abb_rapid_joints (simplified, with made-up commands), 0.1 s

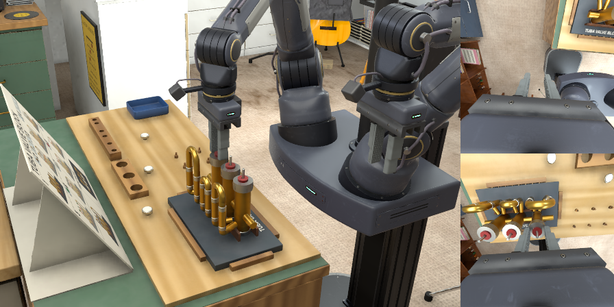R joints -55 42 -23 84 -1 68 36, 423 60 1025, 0 0 -100, 0 -100 0, 29. L joints -27 -20 -31 106 -30 91 -3, 267 378 1124, -1 0 -100, 0 -100 0, 29. Torso joints 513. Base. Camera 856 996 1583, -39 -79 -48, -90 44 1
T_ROB_R: MoveAbsJ [-55.2,41.8,-23.0,84.3,-1.1,68.3,36.4], v10, fine, tool0;
T_ROB_R: g_MoveTo 29.5;
T_ROB_L: MoveAbsJ [-27.4,-20.5,-30.9,105.8,-30.4,91.2,-2.9], v10, fine, tool0;
T_ROB_L: g_MoveTo 29.1;
Set_torso [512.6];
Set_base [0.0,0.0,0.0];

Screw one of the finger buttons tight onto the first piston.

T_ROB_R: MoveAbsJ [-55.2,41.6,-23.0,83.9,-1.2,68.9,36.4], v20, fine, tool0;
T_ROB_R: g_MoveTo 34.5;
